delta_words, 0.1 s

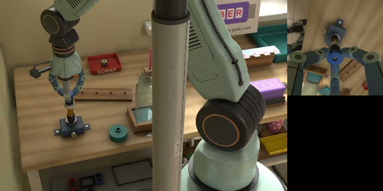R -186 733 834, -1 100 0, -15 0 99, 24, tips 0 -20 146, 17 10 145, -18 10 146. Base. Camera 889, 3 66 75, 100 -5 0

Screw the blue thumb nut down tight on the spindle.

R right 1 away 1 cw 26 close 15t500511495i486494492m513492494 B500500500
